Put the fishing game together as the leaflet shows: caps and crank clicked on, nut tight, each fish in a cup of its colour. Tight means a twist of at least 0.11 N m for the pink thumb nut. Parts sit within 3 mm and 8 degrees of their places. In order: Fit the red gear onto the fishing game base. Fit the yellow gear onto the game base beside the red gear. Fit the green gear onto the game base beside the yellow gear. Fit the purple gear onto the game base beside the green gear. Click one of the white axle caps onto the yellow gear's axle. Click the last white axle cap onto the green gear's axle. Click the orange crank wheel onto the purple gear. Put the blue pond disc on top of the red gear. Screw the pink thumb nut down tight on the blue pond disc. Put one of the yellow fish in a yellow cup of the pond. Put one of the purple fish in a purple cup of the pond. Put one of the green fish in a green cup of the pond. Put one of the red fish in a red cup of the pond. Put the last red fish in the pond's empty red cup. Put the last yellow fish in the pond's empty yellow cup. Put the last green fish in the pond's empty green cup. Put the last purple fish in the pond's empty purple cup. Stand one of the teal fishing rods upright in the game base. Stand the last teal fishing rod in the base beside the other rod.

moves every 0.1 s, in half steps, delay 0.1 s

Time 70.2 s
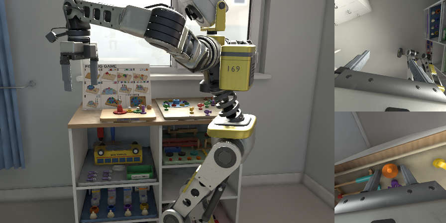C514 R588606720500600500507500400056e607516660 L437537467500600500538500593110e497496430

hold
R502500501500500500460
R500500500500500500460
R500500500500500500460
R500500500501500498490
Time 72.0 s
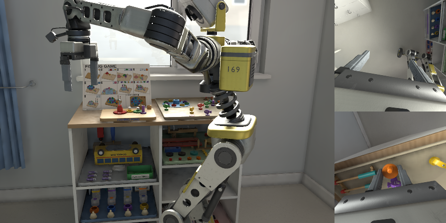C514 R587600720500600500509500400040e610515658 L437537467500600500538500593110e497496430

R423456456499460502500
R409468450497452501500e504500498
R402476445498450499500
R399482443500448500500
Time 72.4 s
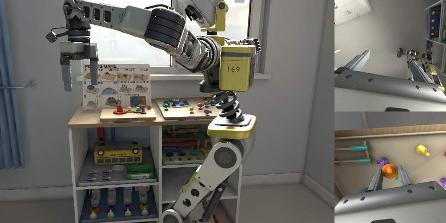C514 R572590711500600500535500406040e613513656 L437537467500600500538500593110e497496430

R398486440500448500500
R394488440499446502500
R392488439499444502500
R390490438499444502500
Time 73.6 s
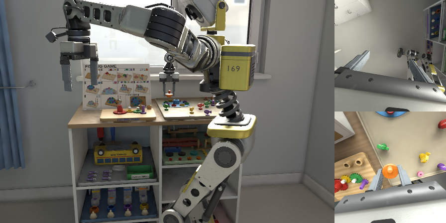C514 R500582670500600500600500508040e571517676 L437537467500600500538500593110e497495430

R397500442500448500500
R405506447499452502500
R417514452499456502500
R436526462501466503500
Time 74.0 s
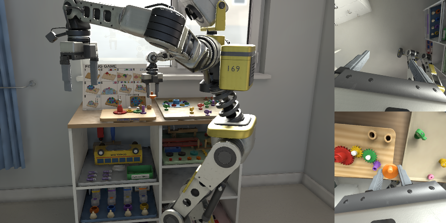C514 R478582657501600500589499547040e546518675 L437537467500600500538500593110e497495430

R457532475502478501500
R479530489500490500500
R493522496
R500512500
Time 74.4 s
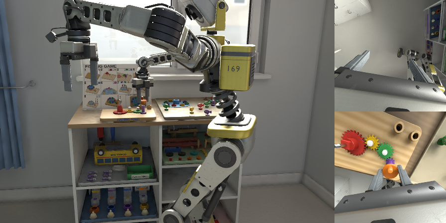C514 R467588651500600500578499562040e535521671 L437537467500600500538500593110e497495430

hold
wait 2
R502502501
R502504501
R500508500
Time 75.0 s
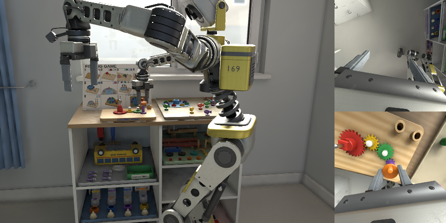C514 R467590651500600500579500562040e535522671 L437537467500600500538500593110e497495430

R500510500
R501514498
R500516500
R502518501
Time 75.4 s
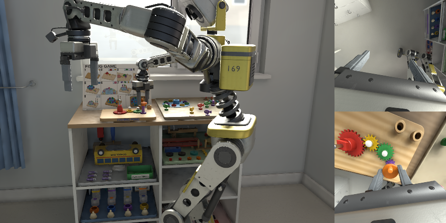C514 R467591651500600500579500562040e535522671 L437537467500600500538500593110e497495430

hold
hold
R503510499
R503504499
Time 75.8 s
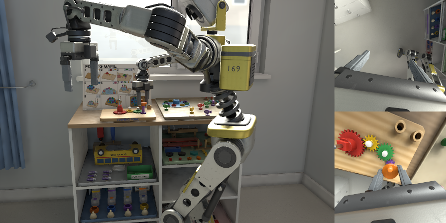C514 R467591651500600500578500562040e535522671 L437537467500600500538500593110e497495430

R503498499
R501494498
R500494500
hold
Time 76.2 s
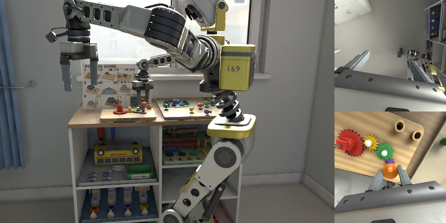C514 R467591651500600500579500562040e535522671 L437537467500600500538500593110e497495430

hold
R500500500502500504500
R498500499507500507500e505488503
R500500500508500505500
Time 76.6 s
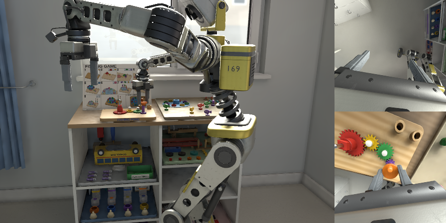C514 R467590651500600500579500562040e536522671 L437537467500600500538500593110e497495430

R500500500507500504500
hold
R500502500502500501500
R499502502
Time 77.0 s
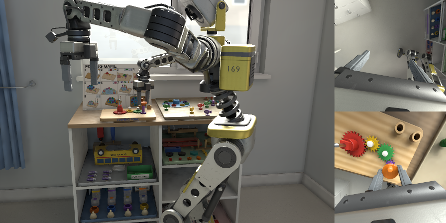C514 R467590651496600506578500562040e536520671 L437537467500600500538500593110e497496430

R500506500
R500510500
R500512500
R500510500
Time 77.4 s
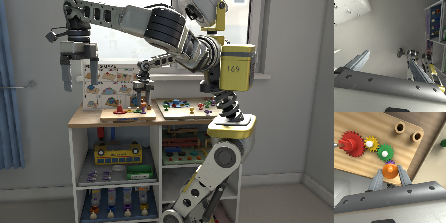C514 R467592651496600506578500562040e536521671 L437537467500600500538500593110e497496430

R500508500
hold
hold
R500506500
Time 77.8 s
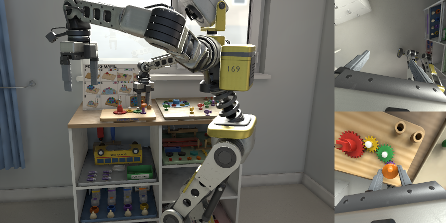C514 R467593651495600506579500562040e536521671 L437537467500600500538500593110e497496430

R500510500
R500516500
R500522500
R500526500
R500528500
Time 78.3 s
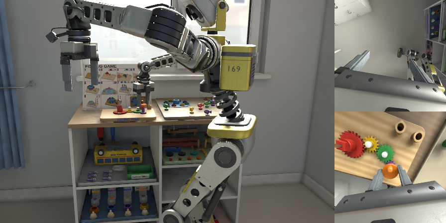C514 R467593651495600507579500562040e536522671 L437537467500600500538500593110e497496430

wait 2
R502522501
R502516501
R500508500
R500500500
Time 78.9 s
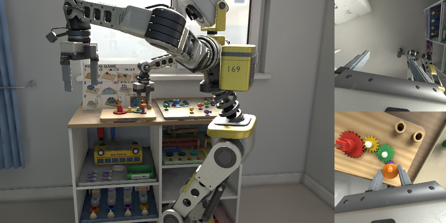C514 R467593651495600507579500562040e536522671 L437537467500600500538500593110e497496430

R500496500
R500492500
R500492500
hold
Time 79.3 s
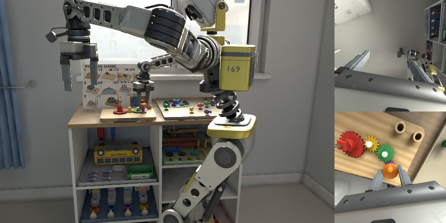C514 R467592651495600506578500562040e536522671 L437537467500600500538500593110e497496430

hold
R500502500
R500506500
R500508500
R500506500
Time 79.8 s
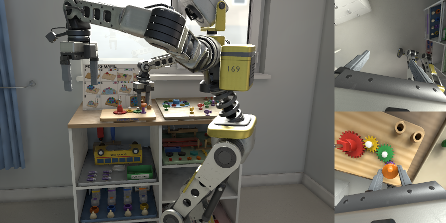C514 R467593651496600506579500562040e536522671 L437537467500600500538500593110e497496430

hold
R500502500500500500516
hold
hold
